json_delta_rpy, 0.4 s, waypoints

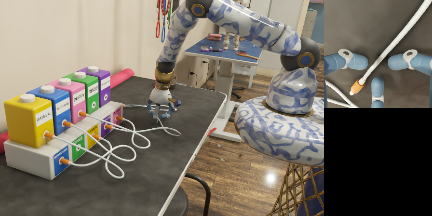R 466 -279 9, 7 -11 -99, 95 30 3, 31, tips 0 -24 132, 20 12 132, -20 11 132. Base. Camera 529 910 582, -6 -91 -40, -100 4 7

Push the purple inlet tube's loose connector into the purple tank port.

{"arm": {"position": {"x": -10.4, "y": -15.4, "z": 35.7}, "thumb": {"thumb_x": 0.0, "thumb_y": 0.2, "thumb_z": -0.2}, "index": {"index_x": 0.0, "index_y": 0.0, "index_z": 0.1}, "middle": {"middle_x": -0.5, "middle_y": 0.1, "middle_z": 0.0}}, "base": {"forward": 0.1, "left": -0.1, "turn_left": 0.0}}
